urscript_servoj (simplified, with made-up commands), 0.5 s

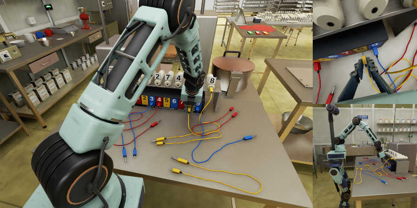R joints 33 46 6 98 13 18 -36, 588 -250 906, 35 -3 -93, -8 -100 0, 14. Torso joints 426. Base. Camera -110 -181 1465, 79 13 -60, 14 -99 -3
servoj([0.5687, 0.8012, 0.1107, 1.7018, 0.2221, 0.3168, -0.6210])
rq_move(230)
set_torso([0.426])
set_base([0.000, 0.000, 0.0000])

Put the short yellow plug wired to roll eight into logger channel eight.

servoj([0.5525, 0.8192, 0.1010, 1.6669, 0.2204, 0.3331, -0.6097])
rq_move(255)
set_base([0.000, 0.000, 0.0002])
